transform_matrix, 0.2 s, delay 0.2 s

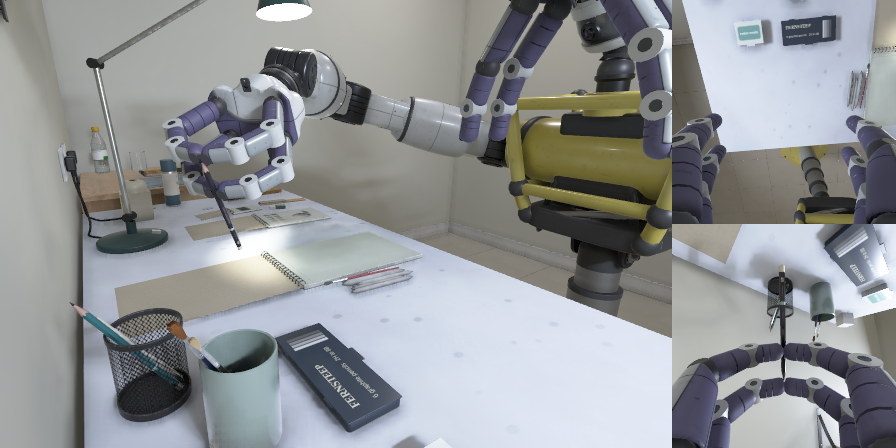R 1009 22 996, 61 64 -46, -73 69 -1, 0, tips 29 -12 210, 29 12 210, -29 11 209, -29 -11 210. L 628 249 1057, 0 0 -100, 0 -100 0, 202, tips 29 117 235, 29 -117 235, -29 -117 235, -29 117 235. Camera 1080 550 1082, -43 -86 -28, -89 45 -1
right matrix: -0.315 -0.727 0.611 1.009 -0.342 0.687 0.641 0.022 -0.885 -0.007 -0.465 0.996; gripper: 0.000; thumb: 0.029 -0.012 0.210; index: 0.029 0.012 0.210; middle: -0.029 0.011 0.209; ring: -0.029 -0.011 0.210
left matrix: 1.000 0.000 0.000 0.628 0.000 -1.000 0.002 0.249 0.000 -0.002 -1.000 1.057; gripper: 0.202; thumb: 0.029 0.117 0.235; index: 0.029 -0.117 0.235; middle: -0.029 -0.117 0.235; ring: -0.029 0.117 0.235

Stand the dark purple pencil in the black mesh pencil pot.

right matrix: -0.129 -0.709 0.693 1.088 -0.136 0.705 0.696 0.070 -0.982 -0.004 -0.187 1.035; thumb: 0.029 -0.010 0.209; index: 0.029 0.008 0.208; middle: -0.029 0.008 0.208; ring: -0.029 -0.007 0.208
left matrix: 1.000 0.000 0.000 0.627 0.000 -1.000 0.000 0.249 0.000 0.000 -1.000 1.057
